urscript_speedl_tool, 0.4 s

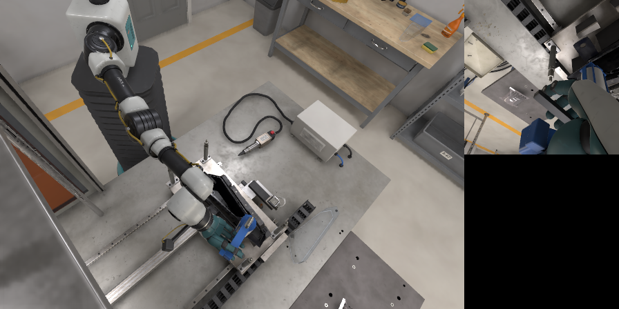R 101 757 113, 84 12 -53, -2 98 19, 66, tips 13 14 126, 30 106 123, 3 85 127, -14 76 124, -28 85 109. Base. Camera 1182, 10 86 50, 99 -11 0

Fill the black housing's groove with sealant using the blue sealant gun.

speedl(in_tool([0.001, 0.001, 0.005, 0.06, 0.00, 0.09]), a=5)
rq_move(119)
set_thumb([0.000, 0.000, 0.000])
set_index([0.000, 0.000, 0.000])
set_middle([0.000, 0.000, 0.000])
set_ring([0.000, 0.000, 0.000])
set_little([0.000, 0.000, 0.000])
set_base([0.000, 0.000, 0.000])
